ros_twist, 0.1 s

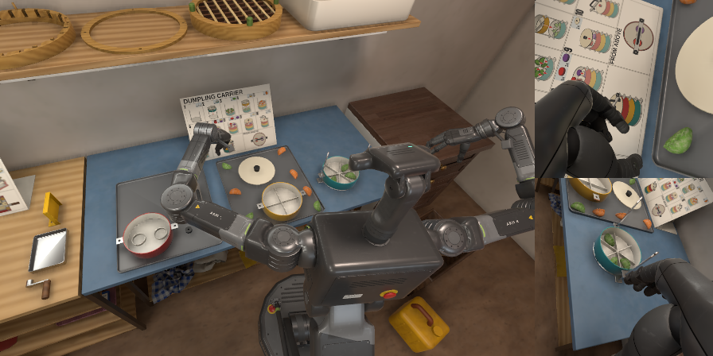R 371 -445 272, 0 0 -100, 34 94 0, 96, tips 15 -12 123, 21 106 124, 4 106 125, -13 107 122, -28 104 102. L 594 402 119, 11 16 -98, -82 58 0, 15, tips 15 -26 124, 15 -68 125, 6 -43 74, -10 -40 66, -22 -39 60. Base. Camera -262 324 985, 62 -10 -78, -9 -99 5

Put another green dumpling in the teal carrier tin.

right_twist: {linear: {x: 0.000, y: 0.000, z: 0.000}, angular: {x: 0.00, y: 0.00, z: 0.00}}
right_gripper: {position: 0.096}
right_thumb: {thumb_x: 0.000, thumb_y: 0.000, thumb_z: 0.000}
right_index: {index_x: 0.000, index_y: 0.000, index_z: 0.000}
right_middle: {middle_x: 0.000, middle_y: 0.000, middle_z: 0.000}
right_ring: {ring_x: 0.000, ring_y: 0.000, ring_z: 0.000}
right_little: {little_x: 0.000, little_y: 0.000, little_z: 0.000}
left_twist: {linear: {x: 0.008, y: 0.011, z: -0.104}, angular: {x: 0.00, y: 0.00, z: 0.00}}
left_gripper: {position: 0.015}
left_thumb: {thumb_x: 0.000, thumb_y: 0.000, thumb_z: 0.000}
left_index: {index_x: 0.000, index_y: 0.000, index_z: 0.000}
left_middle: {middle_x: 0.000, middle_y: 0.000, middle_z: 0.000}
left_ring: {ring_x: 0.000, ring_y: 0.000, ring_z: 0.000}
left_little: {little_x: 0.000, little_y: 0.000, little_z: 0.000}
cmd_vel: {linear: {x: 0.000, y: 0.000}, angular: {z: 0.00}}
